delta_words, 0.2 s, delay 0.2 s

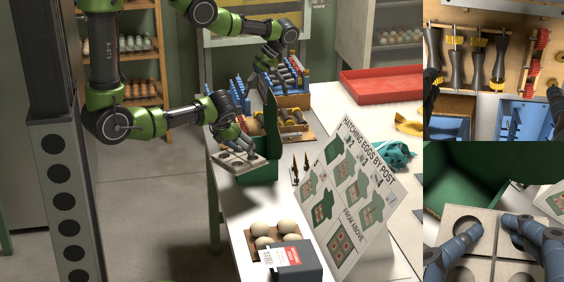R 64 920 1590, 51 83 23, 68 -23 -69, 24, tips 0 -20 145, 12 17 145, -12 26 147. L 157 905 1981, 0 100 0, -99 0 -13, 126, tips 0 75 145, 12 -74 147, -12 -74 147. Base. Camera 1051, -2 48 87, 100 4 0

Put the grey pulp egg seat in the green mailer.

R right 6 down 5 away 39 tipaway 2 cw 20 close 15t500504499i500500500m500494499 L right 0 tipaway 0
